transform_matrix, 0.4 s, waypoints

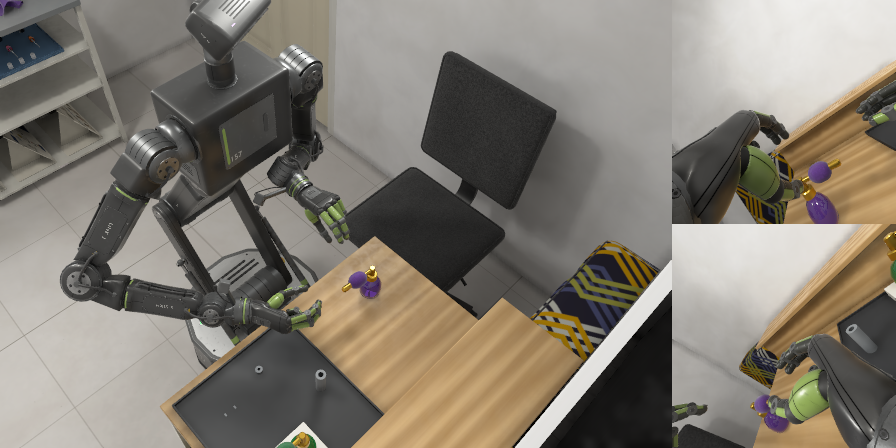R 430 -129 153, 18 98 -3, 98 -18 0, 38, tips 14 20 124, 24 73 126, 7 74 125, -10 40 66, -21 39 59. L 367 18 188, 76 -5 -65, -65 5 -76, 60, tips 15 -9 124, 24 -84 125, 6 -84 125, -10 -40 66, -22 -39 59. Base. Camera 945 -609 1332, -42 45 -79, 72 70 2
right matrix: 0.006 0.984 0.179 0.430 0.031 -0.179 0.983 -0.129 0.999 0.000 -0.032 0.153; gripper: 0.038; thumb: 0.014 0.020 0.124; index: 0.024 0.073 0.126; middle: 0.007 0.074 0.125; ring: -0.010 0.040 0.066; little: -0.021 0.039 0.059
left matrix: -0.068 -0.652 0.756 0.367 -0.998 0.045 -0.050 0.018 -0.002 -0.757 -0.653 0.188; gripper: 0.060; thumb: 0.015 -0.009 0.124; index: 0.024 -0.084 0.125; middle: 0.006 -0.084 0.125; ring: -0.010 -0.040 0.066; little: -0.022 -0.039 0.059
base: 0.000 0.000 0.000

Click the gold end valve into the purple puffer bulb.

done
